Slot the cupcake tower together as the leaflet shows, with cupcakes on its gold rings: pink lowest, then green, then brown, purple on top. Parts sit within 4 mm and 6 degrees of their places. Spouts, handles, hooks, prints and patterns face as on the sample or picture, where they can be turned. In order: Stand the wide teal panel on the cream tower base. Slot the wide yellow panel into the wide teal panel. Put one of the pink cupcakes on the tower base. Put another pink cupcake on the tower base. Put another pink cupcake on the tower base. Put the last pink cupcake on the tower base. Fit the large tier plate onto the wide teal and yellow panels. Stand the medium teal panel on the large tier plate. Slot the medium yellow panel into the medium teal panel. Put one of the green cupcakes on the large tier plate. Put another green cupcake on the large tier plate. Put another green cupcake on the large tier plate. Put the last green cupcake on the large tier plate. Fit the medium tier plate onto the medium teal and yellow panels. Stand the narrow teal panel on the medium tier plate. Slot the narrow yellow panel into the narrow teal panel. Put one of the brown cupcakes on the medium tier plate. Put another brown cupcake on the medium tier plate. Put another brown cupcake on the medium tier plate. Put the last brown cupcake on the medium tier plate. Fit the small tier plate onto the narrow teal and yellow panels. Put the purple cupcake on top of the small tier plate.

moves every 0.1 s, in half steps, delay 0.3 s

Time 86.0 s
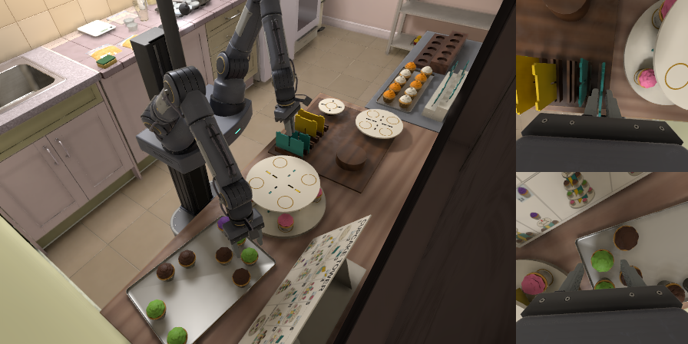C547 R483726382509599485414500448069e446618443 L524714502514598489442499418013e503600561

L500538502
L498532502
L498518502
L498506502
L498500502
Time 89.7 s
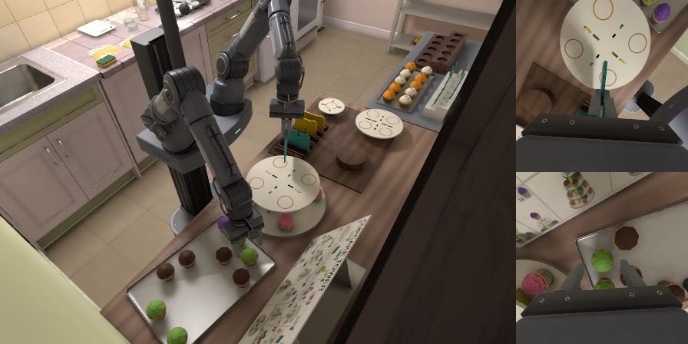C547 R483726382509599485414500448069e446618443 L516689466497599483402500520004e512608550

L487512444500538500500
L487512444500538500500
L485510446498536500500
L488510449498534500500
L490508461500526500500
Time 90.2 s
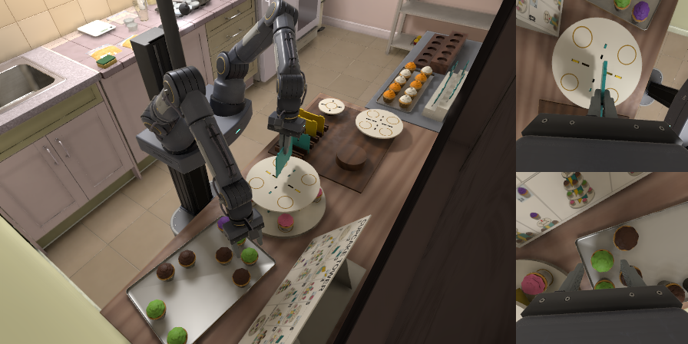C547 R483726382509599485414500448069e446618443 L513693450491599486415500552004e516617535

L494504479500516500500
hold
hold
hold
hold
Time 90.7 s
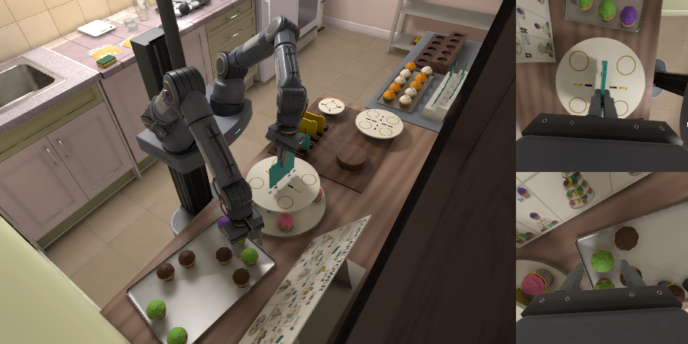C547 R483726382509599485414500448069e446618443 L511695441488598488427500568004e516624526

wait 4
L501510504
L503520504
L503524504
L500518502
L499510504
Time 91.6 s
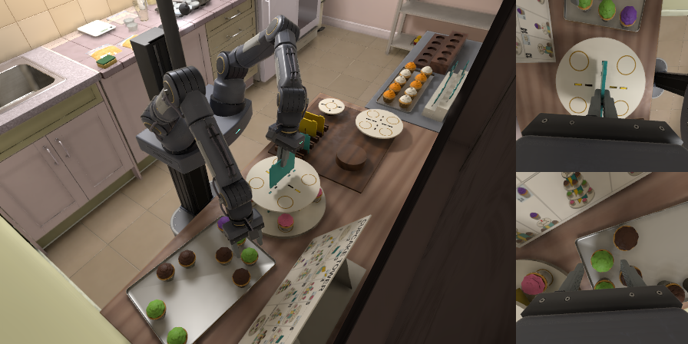C547 R483726382509599485414500448069e446618443 L511696442488598488427500568004e516624526

hold
L498500502
hold
L498500502500500500510
L498500502498500500506
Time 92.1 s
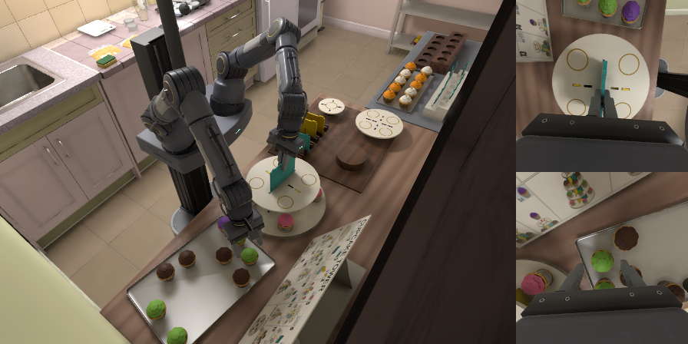C547 R483726382509599485414500448069e446618443 L512700442488598487427500568004e517625526

hold
hold
hold
hold
L501494504
L501476504
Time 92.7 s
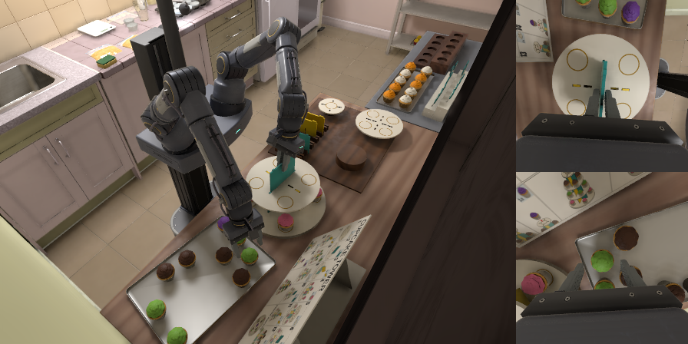C547 R483726382509599485414500448069e446618443 L512700441488598487427500568010e517625526

L501456506
L503446516500494498500e497482517
L509448533500486500500
L517460556500474500500
L525474575500464500500
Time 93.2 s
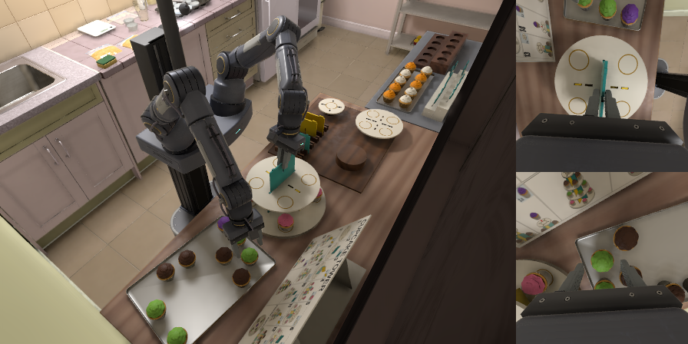C547 R483726382509599485414500448069e446618443 L512695442488598487426500568010e516624527

L529486584500462500500
L529492586500460500504
L527500582500462500500
L526506580500462500500
L529512584500460502500
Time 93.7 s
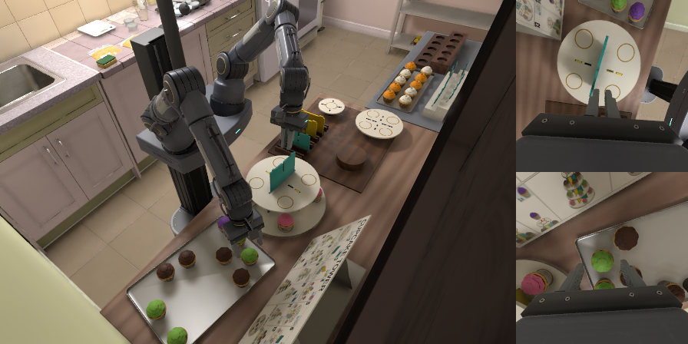C547 R483726382509599485414500448069e446618443 L517687458492598484411501545010e516611547

L527518582500460502500
L528522580502462500500
L526526580502462500500
L526528578500462500500
L526528580500460500500
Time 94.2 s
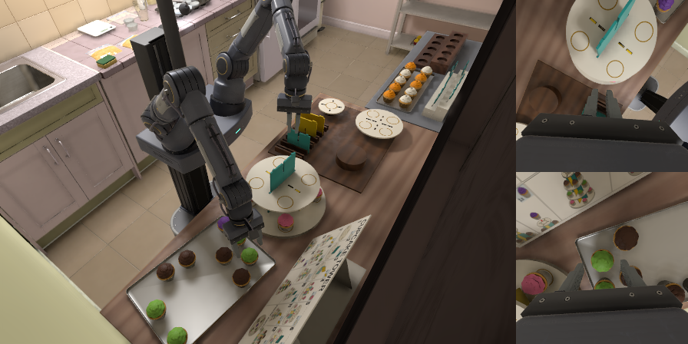C547 R483726382509599485414500448069e446618443 L524690479498598482401500511014e511604564

L529528582500460500500
L526528580500462500500
L526530580500462500500
L526530580500462500500
L526530580500462500500
